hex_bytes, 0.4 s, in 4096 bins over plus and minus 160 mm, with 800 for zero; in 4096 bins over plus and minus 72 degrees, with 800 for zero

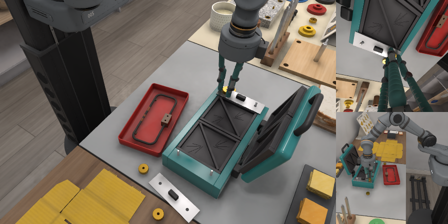R 185 560 566, 0 100 0, -83 0 -56, 25. Base. Camera 647, 1 77 64, 100 -1 0

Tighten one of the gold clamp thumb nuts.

8048038008027FDD40E09800800800
